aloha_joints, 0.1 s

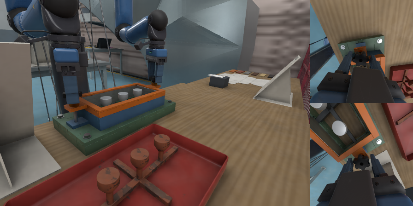R joints 7 -15 118 0 -103 -68, 339 -247 131, 0 0 -100, 87 -49 0, 54. L joints -22 -7 110 0 -104 86, 370 101 132, 0 0 -100, 90 -44 0, 54. Torso joints 816. Base. Camera 754 -464 279, -52 78 -36, 82 57 5
[-0.377, -0.116, 1.928, 0.000, -1.813, 1.497, 0.58, 0.121, -0.261, 2.056, 0.001, -1.791, -1.183, 0.58, 0.816, 0.000, 0.000, 0.000]

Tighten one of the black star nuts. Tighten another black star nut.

[-0.377, -0.116, 1.930, 0.000, -1.816, 1.951, 0.58, 0.121, -0.260, 2.055, 0.001, -1.790, -1.219, 0.58, 0.816, 0.000, 0.000, 0.000]
